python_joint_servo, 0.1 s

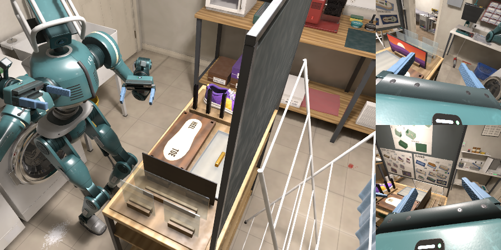R joints 45 69 31 141 -96 86 17, 331 -297 493, 96 27 -8, 28 -90 34, 110. L joints 21 18 -11 143 -113 77 -9, 363 32 265, 38 -89 -23, -92 -39 -1, 110. Torso joints 387. Base. Camera 961 -726 1028, -31 66 -69, 89 45 2
right.servo_j([0.792, 1.200, 0.538, 2.468, -1.682, 1.509, 0.298])
right.gripper.move(0.110)
left.servo_j([0.370, 0.321, -0.184, 2.490, -1.978, 1.343, -0.150])
left.gripper.move(0.110)
torso.move(0.387)
base.move(0.000, 0.000, 0.000)

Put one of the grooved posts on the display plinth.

right.servo_j([0.789, 1.197, 0.540, 2.470, -1.683, 1.511, 0.297])
left.servo_j([0.466, 0.399, -0.265, 2.450, -1.959, 1.353, -0.087])
